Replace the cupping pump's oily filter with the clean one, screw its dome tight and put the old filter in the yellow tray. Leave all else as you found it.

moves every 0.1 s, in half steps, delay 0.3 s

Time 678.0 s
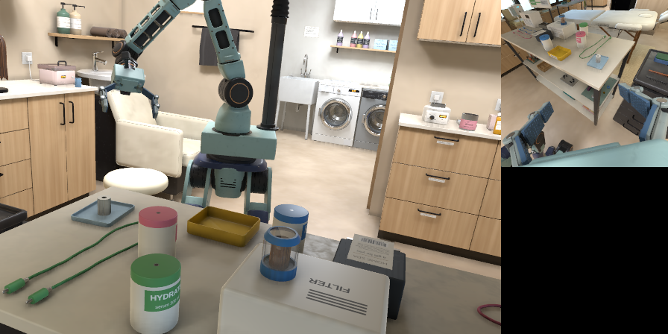C516 R413558562528558424411487457138e458457617

hold
R500496500
R500484500e500484500
R500468500e500468500
R500458500e502458499
R500450500e507456501
R500452500e505458502
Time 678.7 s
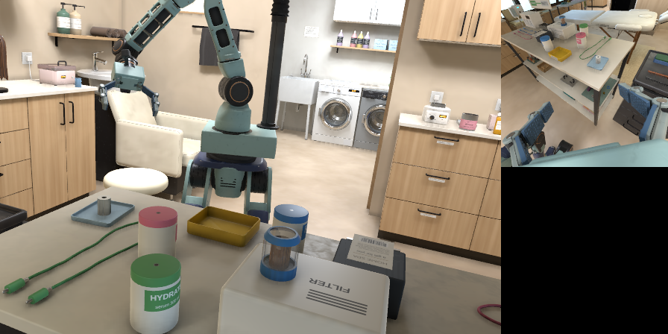C516 R413555562528558424411487457138e459456617

R500458500e500460500
R500460500e500460500
R500462500e500460500
R500464500e497462499
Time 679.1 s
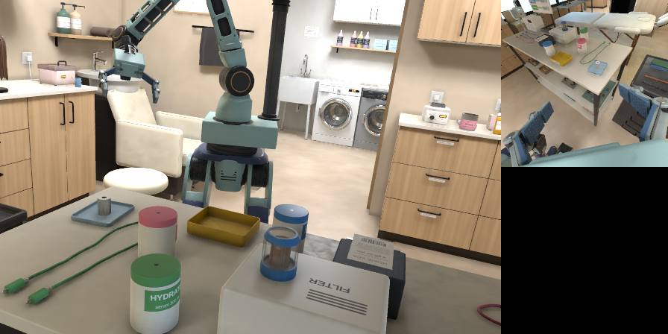C516 R413544562528558424411487457138e460447617

R500462500e497460499
R500462500e498460501
R500464500e497460499
R500474500e492464497
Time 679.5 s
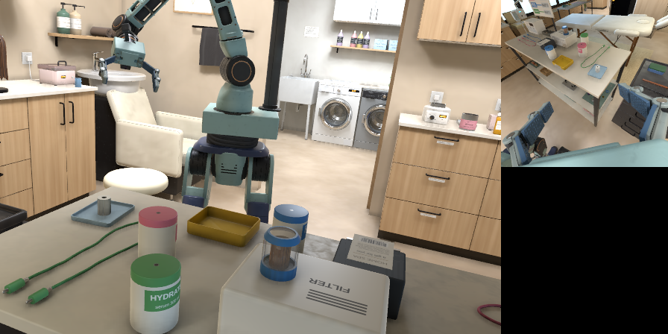C516 R413536562528558424411487457138e460438617

hold
hold
hold
hold
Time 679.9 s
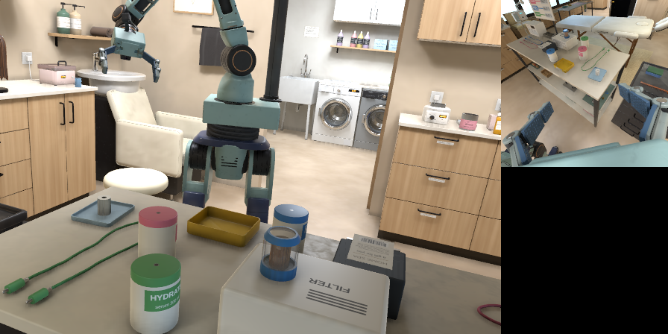C516 R413529562528558424411487457138e459430617

hold
hold
B501502499
B503505498
B506508496
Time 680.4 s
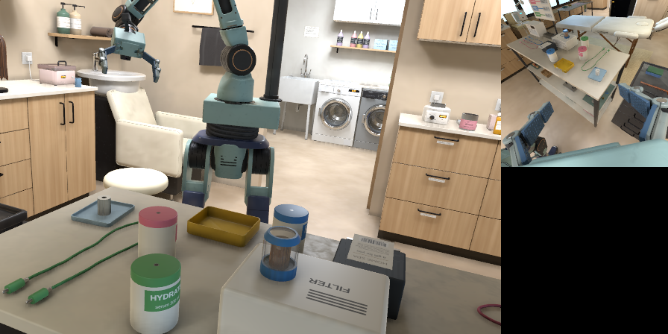C516 R413529562528558424411487457138e458429616

B508511494
B510515492
B512518491
B513520490
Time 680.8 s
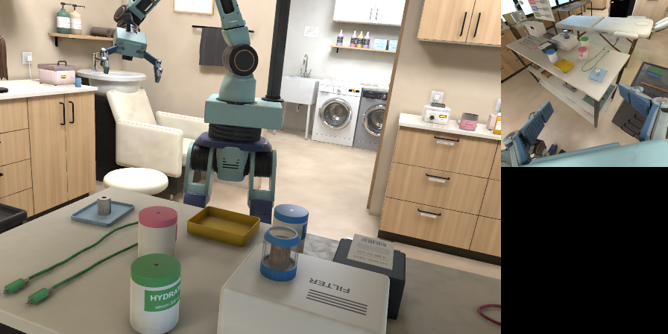C516 R415529561527558423410487458138e460429615

B515523489
B518526487
B520529485
B521531484
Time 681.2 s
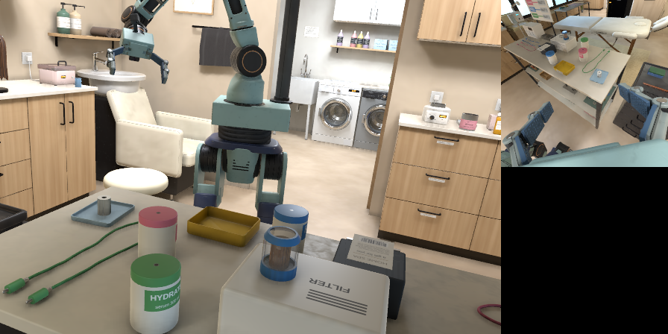C516 R421529558525558423409487461138e467429611

B521532484
B523534483
B524535482
B525537481
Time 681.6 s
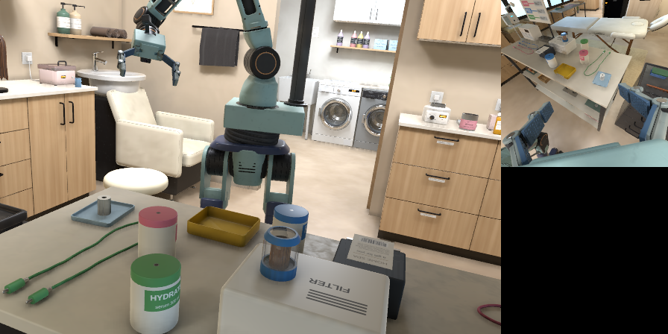C516 R430529552522558422407487465138e478429603

B526538481
B526537481
B526538481
B526538481
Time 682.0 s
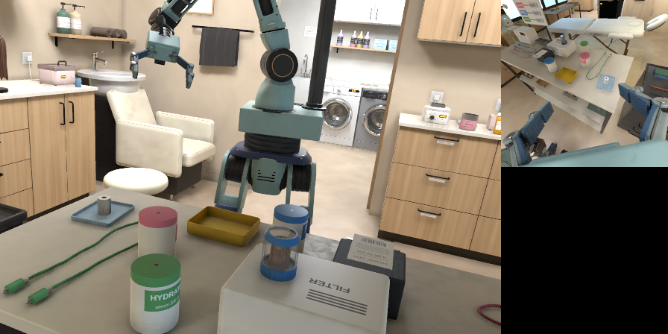C516 R441529544517558421405487470138e492429593

B526538481
B526538481
B525536481
B524535482
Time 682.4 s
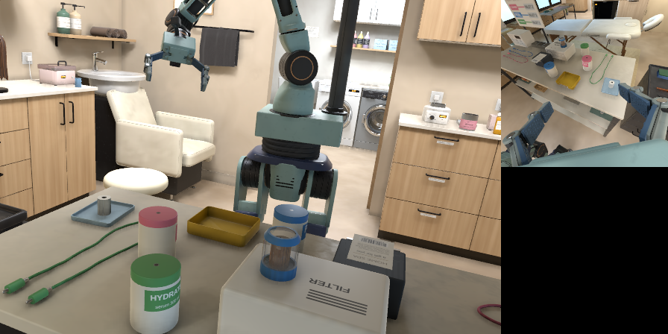C516 R452529535512558420404487476138e506429581

B523534483
B522533484
B521530484
B519528486
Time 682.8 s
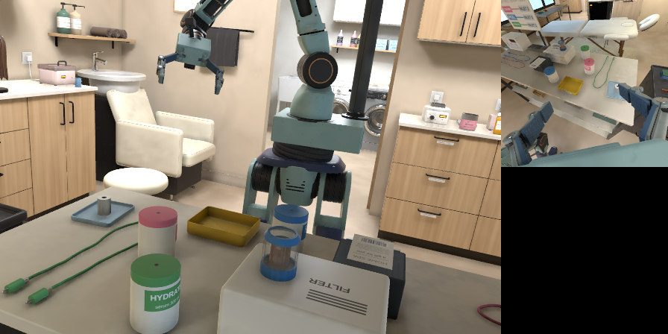C516 R462529526508558419403487481138e519429568

B517526487
B516523488
B514520490
B512517491
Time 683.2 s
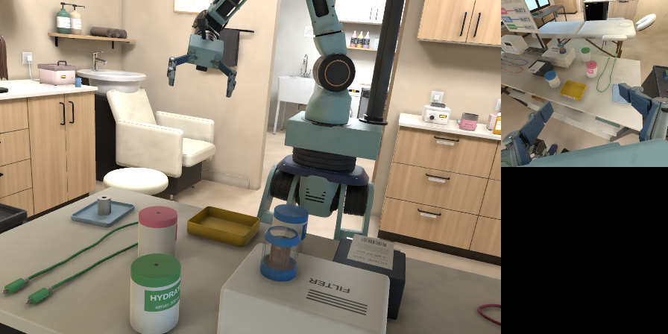C516 R470529518504558419402487486138e529429557

B509514493
B507512494
B505509496
B504505498
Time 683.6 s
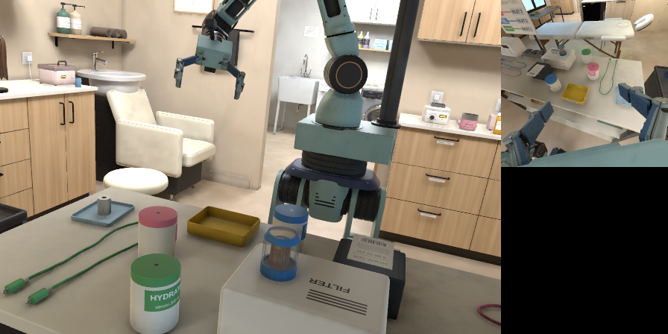C516 R475529512502558419402487489138e535429550

hold
hold
hold
hold
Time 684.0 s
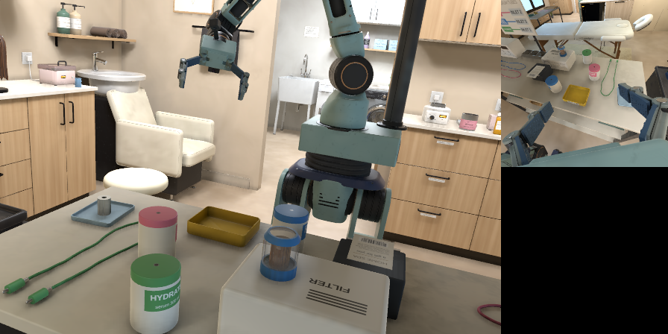C516 R477529510501558419401487490138e538429547

hold
R506504482504498500500
R512508462508496503500
R520514435513492505500
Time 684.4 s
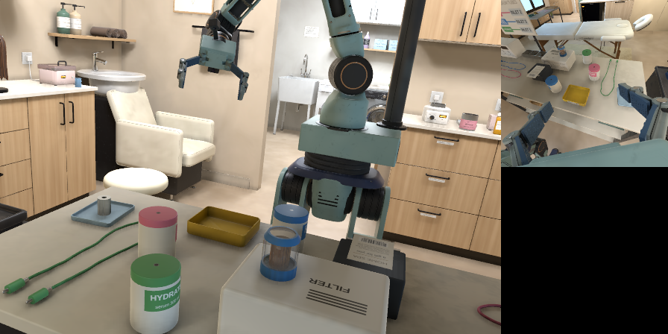C516 R477529510501558419401487490138e538429546

R527518415519490505500
R531518404522488506500
R531518404521488508500
R531520404521488508500
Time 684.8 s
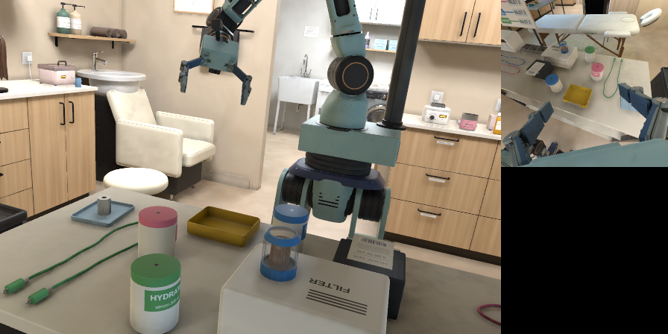C516 R480532500503564423402486484138e542428544

R529520405520488507500
R529518403520488507500
R529518405520490507500
R529518405521490508500
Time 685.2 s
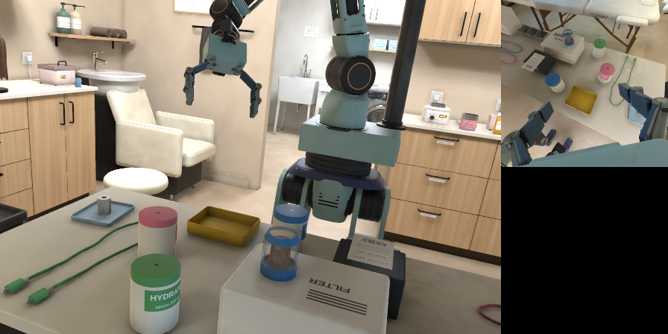C516 R487536478506576435405485473138e548426538

R529518405520488507500
R529518403520488507500
R528520401518488507500
R530520402518488507500
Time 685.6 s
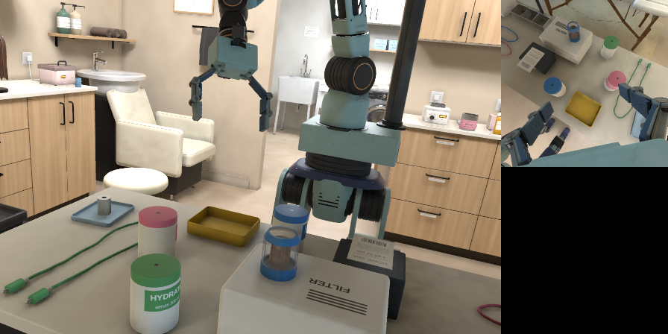C516 R494540456507586449409485462138e548427531

R529518405520490507500
R530518402520488507500
R529520403518488507500
R529520403518488507500
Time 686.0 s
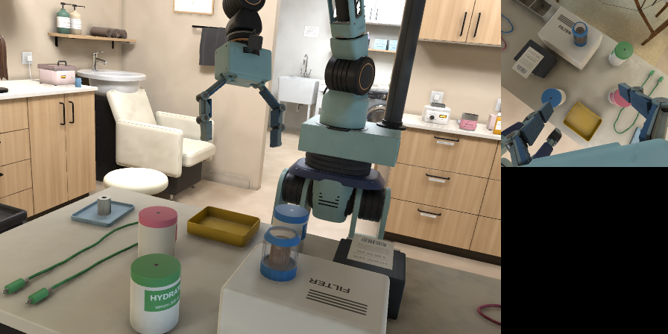C516 R500545435508593464413488451138e544431517

R530518402519488509500
R530518402519490509500
R529518403518490507500
R526518408518488506500
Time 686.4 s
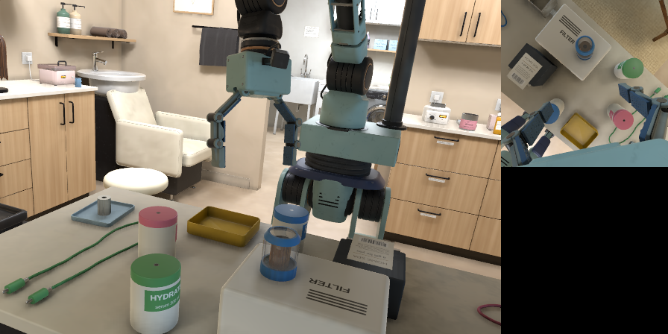C516 R507549413506598480419493442138e544441497

R522516419516490506500
R516512441509494505500
R510506463505496502500
R502500484
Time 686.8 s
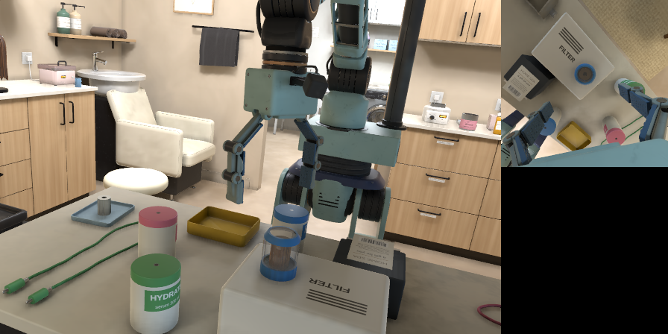C516 R513553393502600496424499434138e546459476

hold
hold
hold
R500500500
